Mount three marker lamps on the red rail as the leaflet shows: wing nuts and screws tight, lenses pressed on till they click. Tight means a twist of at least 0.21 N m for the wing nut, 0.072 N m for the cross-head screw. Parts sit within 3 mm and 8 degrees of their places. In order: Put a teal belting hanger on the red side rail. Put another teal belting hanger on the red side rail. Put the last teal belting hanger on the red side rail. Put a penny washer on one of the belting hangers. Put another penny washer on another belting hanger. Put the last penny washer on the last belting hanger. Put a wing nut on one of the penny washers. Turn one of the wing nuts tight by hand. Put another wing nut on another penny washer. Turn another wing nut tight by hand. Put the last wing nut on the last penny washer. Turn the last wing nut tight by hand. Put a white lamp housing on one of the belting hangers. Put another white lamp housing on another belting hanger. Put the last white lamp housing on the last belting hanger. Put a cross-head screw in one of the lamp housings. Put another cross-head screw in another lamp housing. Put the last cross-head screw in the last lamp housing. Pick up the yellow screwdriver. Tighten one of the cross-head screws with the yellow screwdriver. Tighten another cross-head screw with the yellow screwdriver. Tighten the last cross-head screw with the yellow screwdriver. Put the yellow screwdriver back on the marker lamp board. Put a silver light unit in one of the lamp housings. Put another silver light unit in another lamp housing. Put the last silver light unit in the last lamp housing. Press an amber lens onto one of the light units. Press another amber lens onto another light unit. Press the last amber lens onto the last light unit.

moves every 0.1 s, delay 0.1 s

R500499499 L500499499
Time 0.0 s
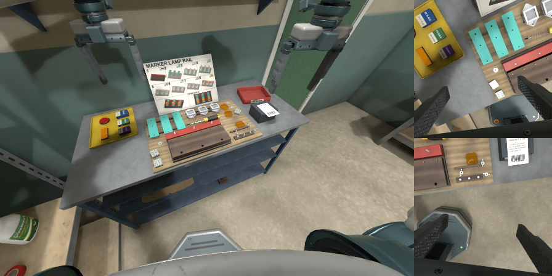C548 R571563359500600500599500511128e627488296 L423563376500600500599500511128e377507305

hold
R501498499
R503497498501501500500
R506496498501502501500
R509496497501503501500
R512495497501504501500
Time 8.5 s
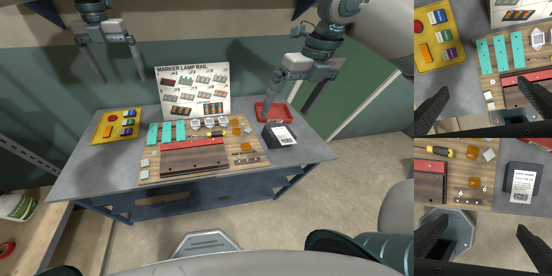C548 R562574341500600500599500511128e635537311 L423563375500600500599500511128e375507304

B511484515
hold
hold
hold
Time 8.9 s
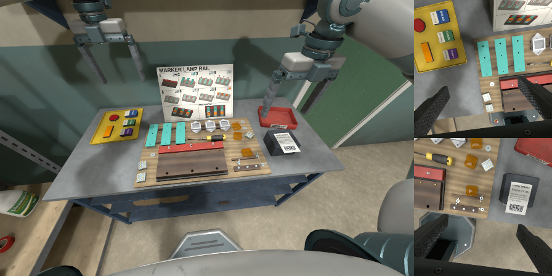C548 R562573341500600500599500511128e636537314 L423562375500600500599500511128e376507304

hold
hold
hold
hold
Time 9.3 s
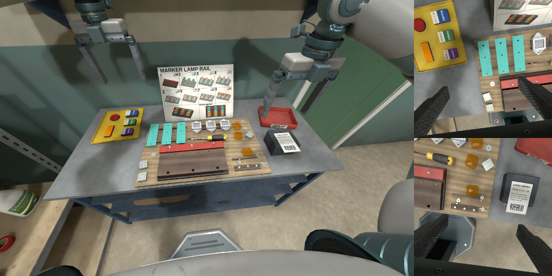C548 R562573341500600500599500511128e636537314 L423563376500600500599500511128e376507305

hold
R502513505e503502497 L507512502500500500493
R506529513e506502493 L516526508500500500483
R510545522e508512493 L525541514
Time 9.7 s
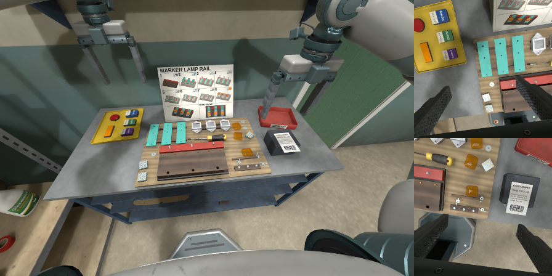C548 R563578344500600500599500511128e638538314 L426567377500600500599500511111e378509308

R512552526e507519495 L529548517500500500490
R512556526 L532553517
R511556523 L532553517501500500490
R508552516 L532553517
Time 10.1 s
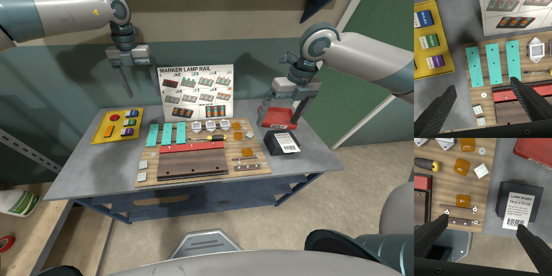C548 R567596352500600499599500511128e639543312 L435583383500600499599500511091e383515314

R505544509 L532553517501500499489
R502527503 L532554517
R500511500 L532554517501500499490e531531523
R499501499 L532554517e534531522
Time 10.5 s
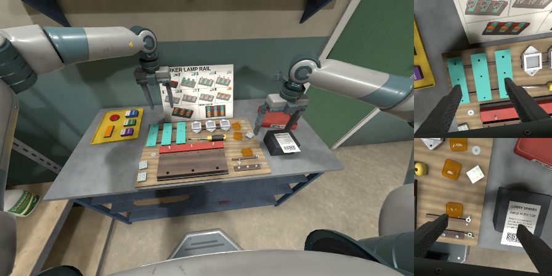C548 R569610355500600500599500511128e641551311 L447603389500600499599500511070e392526323

L531553517501500500492e536531520
L528551516e535533518
L523548513
L515542509
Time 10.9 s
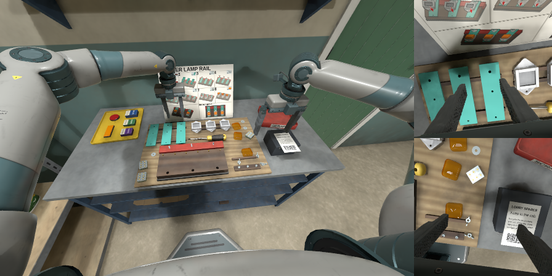C548 R569610355500600500599500511128e641551311 L460625396500600499599500511062e407539331

L507535504502500500500
L502521501
L500509499
hold
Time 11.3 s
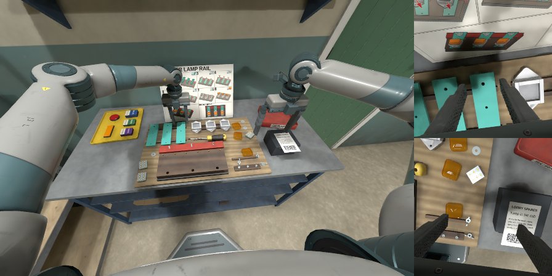C548 R569610355500600500599500511128e641551311 L462635397500600500599500511062e410545333

hold
R499499499
hold
R498499499 L498498498
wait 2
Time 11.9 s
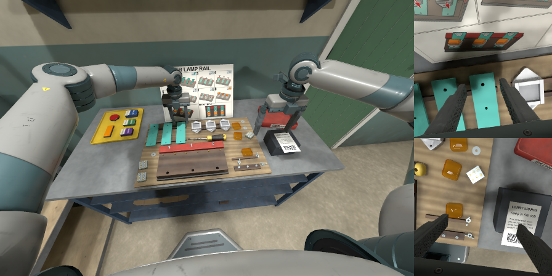C548 R568610355500600500599500511128e641551311 L462635398500600501599500511062e410545333

L499498499
hold
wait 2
L499502499
L500506500
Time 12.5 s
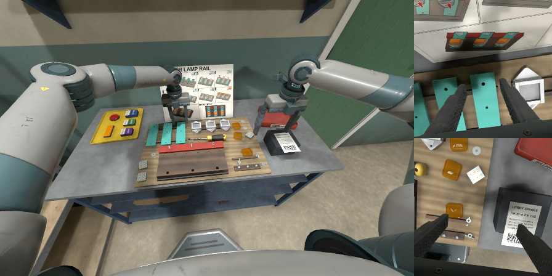C548 R568610355500600500599500511128e640551311 L462634398500600501599500511062e409545333

L500510500
L500511500
L499508499
hold
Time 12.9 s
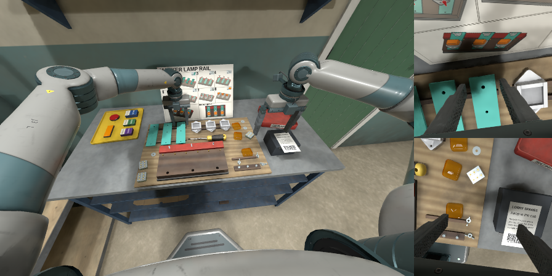C548 R568610355500600500599500511128e640551311 L462638398500600501599500511062e410548333

hold
hold
L500499499500501500460
L500499499500501500460
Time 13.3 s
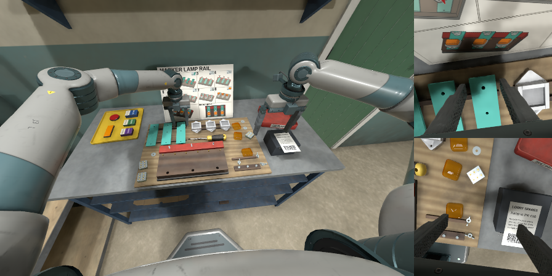C548 R568610355500600500599500511128e640551311 L462639398500600501599500511047e410548333

L499500499500500500460
L499499498500500499490
L499499498500500499490
L499499499500500500490
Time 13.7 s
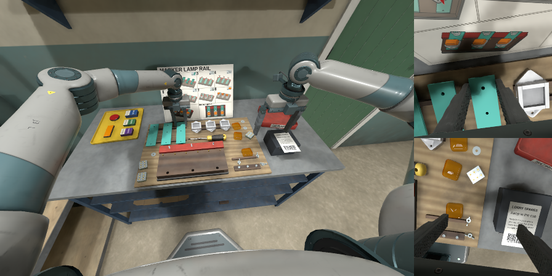C548 R568610355500600500599500511128e640551311 L462639398500600501599500510047e410548333

hold
hold
hold
hold
L500482499
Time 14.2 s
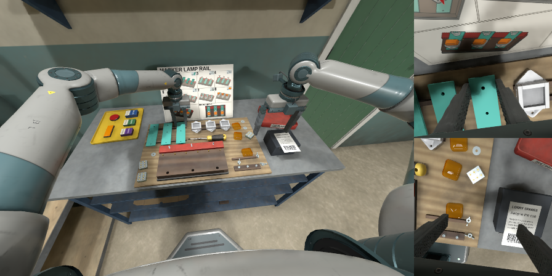C548 R568610355500600500599500511128e640551311 L462639398500600500599500510047e410548333

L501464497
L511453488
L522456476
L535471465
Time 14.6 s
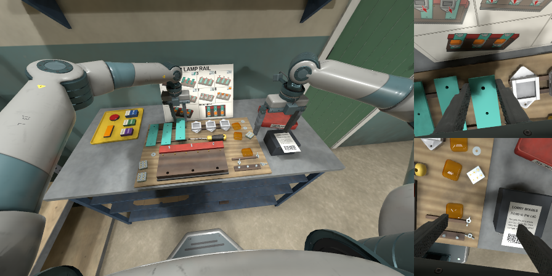C548 R568610355500600500599500511128e641551311 L463629397500600501599500510047e409542332

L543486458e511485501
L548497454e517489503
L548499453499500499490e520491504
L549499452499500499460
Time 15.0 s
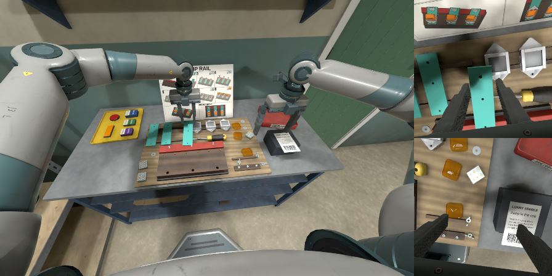C548 R568610355500600500599500511128e640551311 L480622381499600501599500510037e413533332

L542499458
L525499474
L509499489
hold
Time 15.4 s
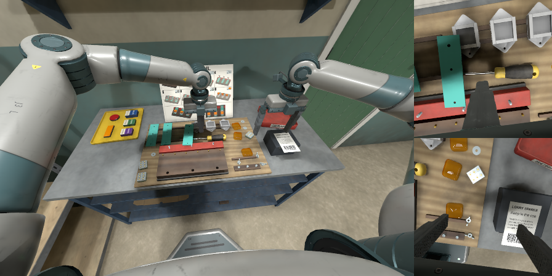C548 R568610355500600500599500511128e640551311 L493622368500600501599500511000e418531333

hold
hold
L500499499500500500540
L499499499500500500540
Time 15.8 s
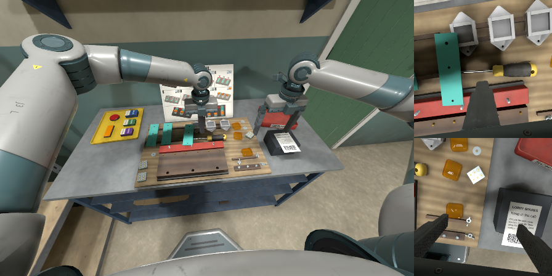C548 R568610355500600500599500511128e640551311 L493622368500600500599500511000e418532333

L499499499500500500540
L499499499500500500521
hold
hold
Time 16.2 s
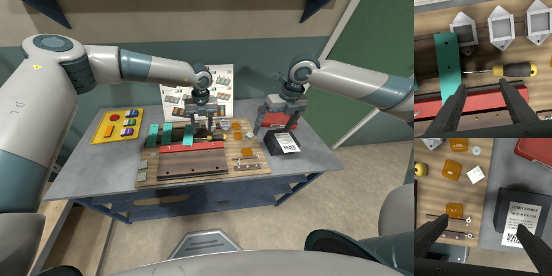C548 R568610355500600500599500511128e640551311 L493622368500600500599500510061e419532333

hold
hold
L488498509500501500500
L476498520500503500500
L465498531500504500500
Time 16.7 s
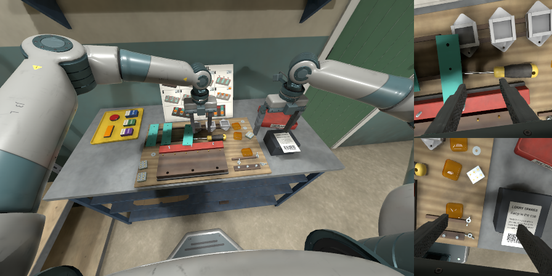C548 R568610355500600500599500511128e640551311 L490621372500600500600500509061e416532333

L460499535500505500500
L463505533499504500500
L470513525497503500500
L482521514494502499500
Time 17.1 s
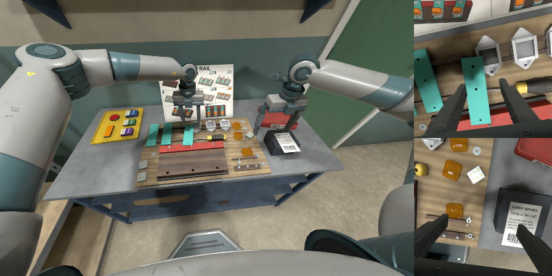C548 R568610355500600500599500511128e640551311 L478623382500600499600500504061e412535332

L491524505493501499500
L496518501
L498508499498500500500
hold
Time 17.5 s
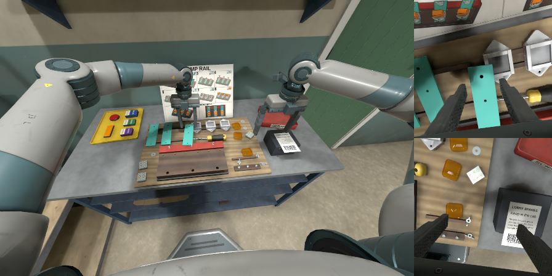C548 R568610355500600500599500511128e640551311 L475630385501600491600499503061e413543333

hold
hold
L500502499
L500506498
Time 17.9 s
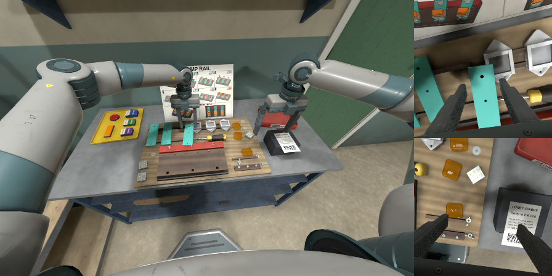C548 R568610355500600500599500511128e640551311 L475630385501600491600499503061e414543334

L500509498
L500510498
L500506498
hold
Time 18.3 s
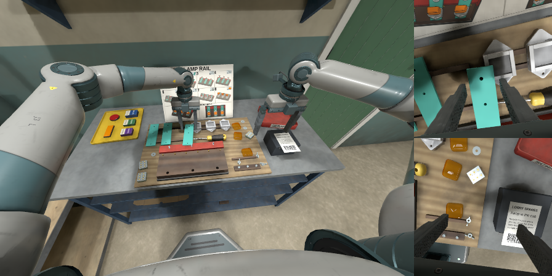C548 R568610355500600500599500511128e640551311 L475634385501600491600499503061e414545334

hold
hold
L499499499500500500460
L499499499500500500460
L499500499500500500460
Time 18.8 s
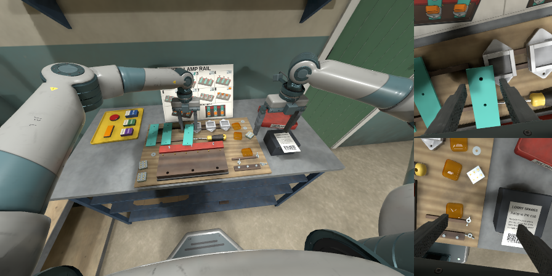C548 R568610355500600500599500511128e640551311 L475634385501600491600499503047e414546334

L499499499501500500490
L499499499501500500490
L499499499501500500490
hold
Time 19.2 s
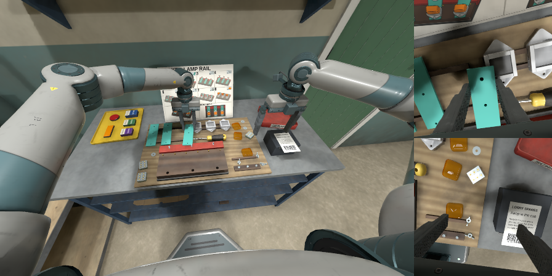C548 R568610355500600500599500511128e640551311 L475634385501600491600500503047e414545334

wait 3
L499485500504501500500e497487498
L501470498507500500500
L513464486507499500500
L527470472505498500500
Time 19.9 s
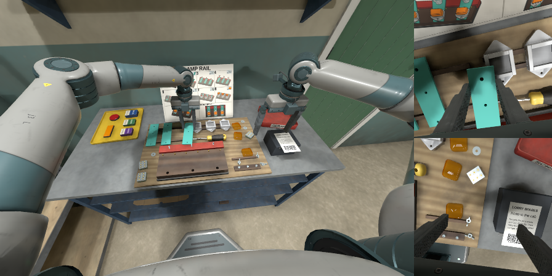C548 R568610355500600500599500511128e640551311 L475628384500600497600500503047e411538332

L537483461503498501500
L541492457501498500500
L542498456500497500500
L542499455499497499500e525493504
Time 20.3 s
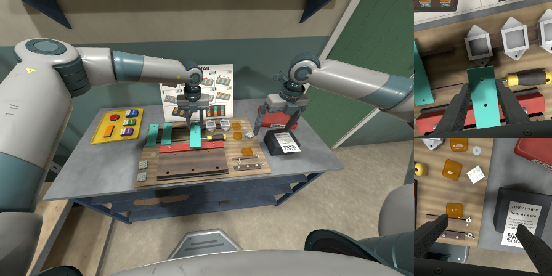C548 R568610355500600500599500511128e640551311 L489622371500600501600500506047e416532333

L541499455499497500500
L539500457499497500500
L530508467
L519514478
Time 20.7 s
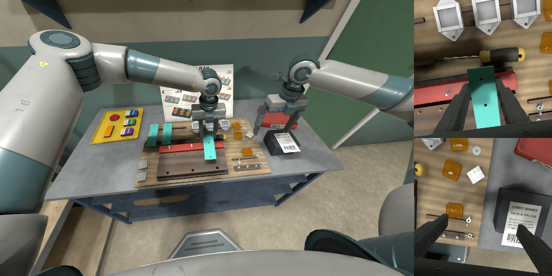C548 R568610355500600500599500511128e640551311 L504623356499600501600501510047e427530334

L508513489
hold
L500501498500500499500
hold
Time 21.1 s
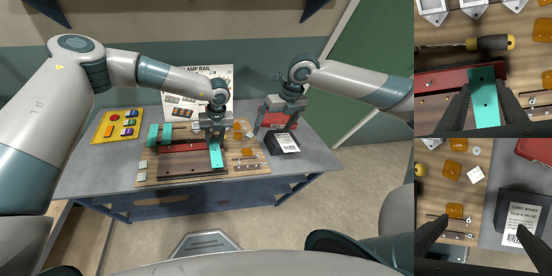C548 R568610355500600500599500511128e640551311 L507627352500600500599500510047e428532335

hold
hold
L499499500500499500500
L499500500
